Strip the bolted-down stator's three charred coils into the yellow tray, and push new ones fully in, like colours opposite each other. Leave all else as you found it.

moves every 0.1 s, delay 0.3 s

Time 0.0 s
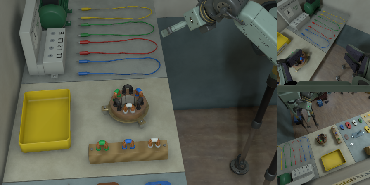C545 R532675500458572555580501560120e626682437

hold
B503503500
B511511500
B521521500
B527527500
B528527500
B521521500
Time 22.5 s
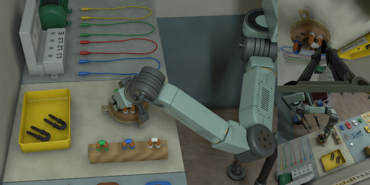C545 R486721465466580550417500444011e582721426

R500472499
R499466499
R499459500
R488464503499499503500e493464499
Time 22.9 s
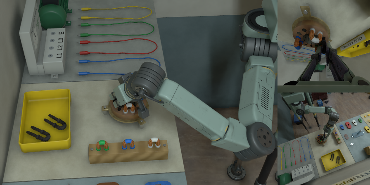C545 R486717465466579550417500444011e581718425

R469476505496498508500e489472502
R453491507494496512500
R446500509493495514500
R444505510492495514500
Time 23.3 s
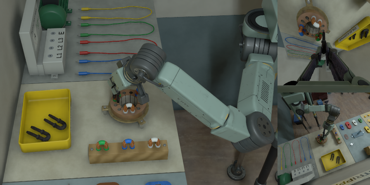C545 R484700465465579549417498444011e578706425

R443506511491495514500
R444506511490495513500
R444507511489495512500
R447506510490495510500e467500517
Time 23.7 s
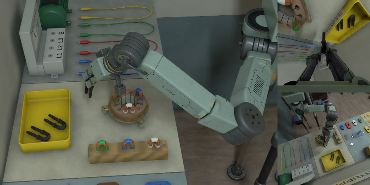C545 R464699469449576540422479441011e569701428

R450506510491496508500e469503518
R459506508493497507500e474502516
R471503505495497505500
R483502502497498503500
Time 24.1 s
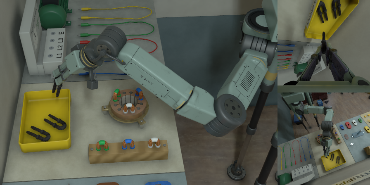C545 R441701473436572525431459440011e557700434

R493501501
hold
hold
hold
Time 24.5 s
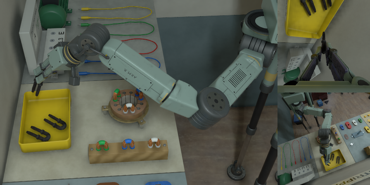C545 R428703476430569518436450441011e548699439

R500509500
R500518500
R500526500
R500529500
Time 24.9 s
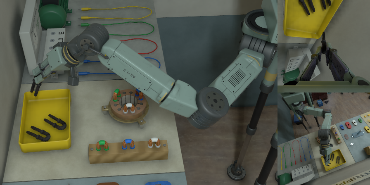C545 R428703476430569517436450442011e548699439

R500530500
R500530500
R500525501
R500518500500500500521
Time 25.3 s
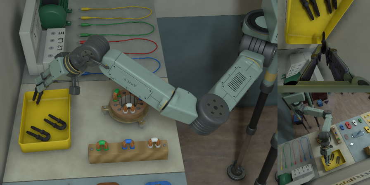C545 R428714476430569517436450442011e549705438

R500510501
hold
hold
hold
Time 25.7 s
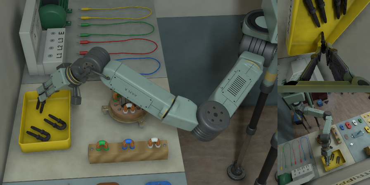C545 R428723476430569518436450441015e551711437

hold
hold
hold
hold
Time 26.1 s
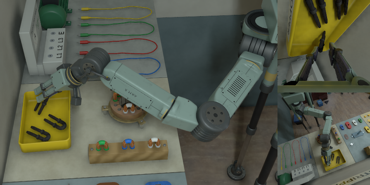C545 R428724476430569517436450442032e551711437

hold
hold
R505490498
R511479497
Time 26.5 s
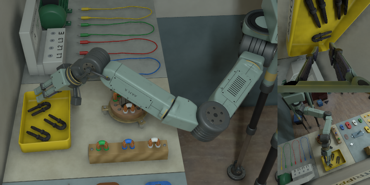C545 R428724476430569517436450442032e551711437

R517466495498501500500
R523461492496504499500
R529468485489511497500
R534479478481518494500
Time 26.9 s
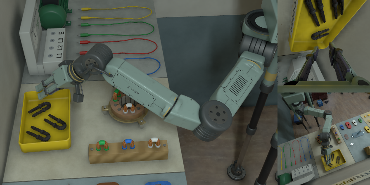C545 R430720475430569517436450442032e552710436

R535489475477524492500
R535494474476527491500
R534499474477529491500
R535499473478530491500
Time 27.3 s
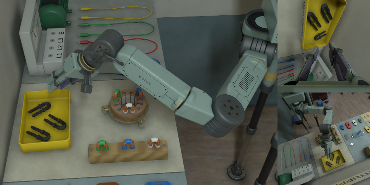C545 R443706468437576515425444465032e558700433

R535499473480530491500
R534498473481531490500
R534499473482532489500
R534499473484533489500
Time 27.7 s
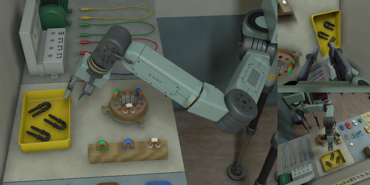C545 R457705457452587512415450516032e564693431

R535499473486533489500e513484498
R534499474487534489500e517471500
R535499474488534488500e517469502
R535499473490535488500e513478502
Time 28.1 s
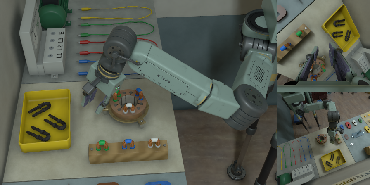C545 R471704446470595508428472563032e569688429

R534500474493534487500e512481503
R531503475494532488500e511485502
R523515482496524491500
R513529490498514495500e509504496
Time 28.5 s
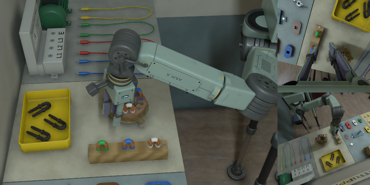C545 R486704435488599503464493593032e576678430

R505537496499506497500e509505496
R502534499e507506496
R500529500e505510496
R500525500
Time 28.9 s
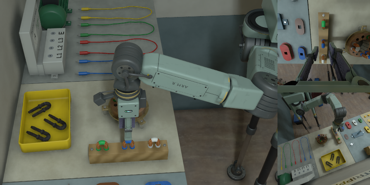C545 R494712429500600500493500600032e580675429

R500514500
R500504500
hold
hold
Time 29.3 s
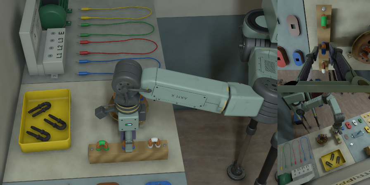C545 R494723429501600500493500600032e583679427

R500500500500501500468
hold
hold
hold
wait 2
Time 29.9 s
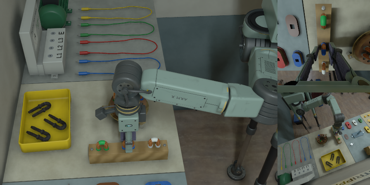C545 R494724429500600500494500600029e583679427

hold
hold
R500498500
R500490500
